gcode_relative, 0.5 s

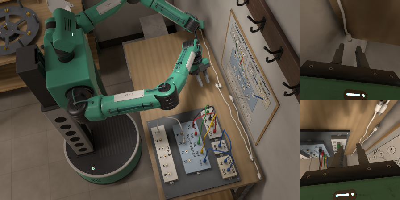R 705 -154 113, 19 -63 -75, 96 29 -1, 32. L 811 302 42, 38 56 -74, -91 35 -20, 30. Base. Camera 339 -1004 1542, 4 50 -87, 97 -22 -9

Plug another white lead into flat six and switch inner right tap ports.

T2 G91 G1 X13.4 Y8.3 Z-29.4 A0.1 B0.7 C-0.6 S27.9
